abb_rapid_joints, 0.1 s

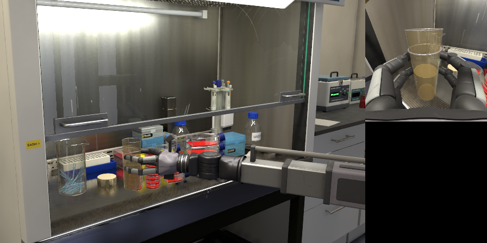R joints -25 91 98 89 -13 1, 847 439 942, 79 62 0, 62 -79 0, 48, tips 18 -33 146, 18 31 146, -18 31 146, -18 -32 146. Torso joints 613. Camera -147 1070 1296, 75 -63 -19, -64 -77 1
MoveAbsJ [-25.4,90.5,98.1,89.2,-12.8,0.9], vmax, fine, tool0;
g_MoveTo 47.6;
Set_thumb [18.4,-32.6,146.4];
Set_index [18.4,31.1,146.2];
Set_middle [-18.4,30.6,146.4];
Set_ring [-18.4,-31.7,146.3];
Set_torso [613.2];

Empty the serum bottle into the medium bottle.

MoveAbsJ [-23.0,73.3,80.9,89.2,-11.6,1.0], vmax, fine, tool0;
g_MoveTo 33.2;
Set_thumb [18.4,-17.6,142.8];
Set_index [18.4,8.6,139.7];
Set_middle [-18.4,8.0,140.0];
Set_ring [-18.4,-8.7,139.8];
